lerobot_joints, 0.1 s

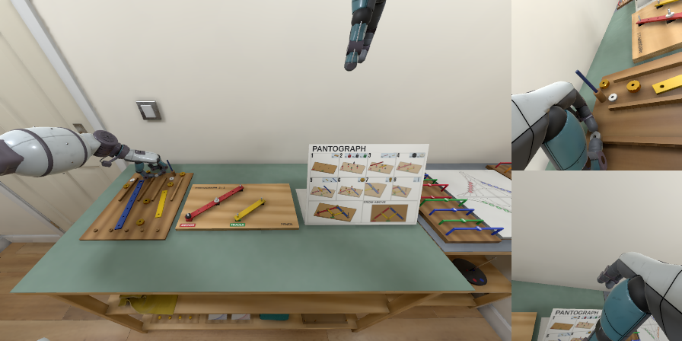R joints 138 29 -74 101 77 -105 74, 689 -14 528, 0 0 -100, 99 -11 0, 119, tips 21 -14 152, 30 130 154, 6 130 155. L joints 113 82 -111 70 142 -49 -78, 642 718 8, 6 -3 -100, -77 63 -7, 4, tips 24 -40 133, 27 -74 135, 9 -54 84. Torso joints 453. Base. Camera 210 30 570, 72 27 -63, 35 -94 0
{"right_j1.pos": 137.8, "right_j2.pos": 29.2, "right_j3.pos": -73.8, "right_j4.pos": 101.3, "right_j5.pos": 77.4, "right_j6.pos": -104.7, "right_j7.pos": 73.8, "right_grip.pos": 100, "right_thumb_x.pos": 21.3, "right_thumb_y.pos": -13.6, "right_thumb_z.pos": 151.9, "right_index_x.pos": 29.9, "right_index_y.pos": 129.6, "right_index_z.pos": 153.6, "right_middle_x.pos": 5.8, "right_middle_y.pos": 130.3, "right_middle_z.pos": 154.5, "left_j1.pos": 112.6, "left_j2.pos": 82.4, "left_j3.pos": -110.8, "left_j4.pos": 70.0, "left_j5.pos": 141.8, "left_j6.pos": -48.6, "left_j7.pos": -77.5, "left_grip.pos": 3, "left_thumb_x.pos": 24.0, "left_thumb_y.pos": -39.6, "left_thumb_z.pos": 132.9, "left_index_x.pos": 26.7, "left_index_y.pos": -73.6, "left_index_z.pos": 135.0, "left_middle_x.pos": 8.5, "left_middle_y.pos": -53.6, "left_middle_z.pos": 83.9, "t1.pos": 452.6, "forward.pos": 0.0, "left.pos": 0.0, "turn_left.pos": 0.0}

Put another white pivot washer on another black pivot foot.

{"right_j1.pos": 137.8, "right_j2.pos": 29.2, "right_j3.pos": -73.8, "right_j4.pos": 101.3, "right_j5.pos": 77.4, "right_j6.pos": -104.7, "right_j7.pos": 73.8, "right_grip.pos": 100, "right_thumb_x.pos": 21.2, "right_thumb_y.pos": -13.5, "right_thumb_z.pos": 151.9, "right_index_x.pos": 30.0, "right_index_y.pos": 129.5, "right_index_z.pos": 153.6, "right_middle_x.pos": 5.7, "right_middle_y.pos": 130.2, "right_middle_z.pos": 154.5, "left_j1.pos": 113.2, "left_j2.pos": 82.8, "left_j3.pos": -110.4, "left_j4.pos": 70.5, "left_j5.pos": 140.8, "left_j6.pos": -49.1, "left_j7.pos": -76.6, "left_grip.pos": 0, "left_thumb_x.pos": 25.0, "left_thumb_y.pos": -43.4, "left_thumb_z.pos": 131.7, "left_index_x.pos": 27.8, "left_index_y.pos": -70.6, "left_index_z.pos": 133.9, "left_middle_x.pos": 8.5, "left_middle_y.pos": -54.5, "left_middle_z.pos": 82.0, "t1.pos": 452.6, "forward.pos": 0.1, "left.pos": -0.1, "turn_left.pos": 0.0}
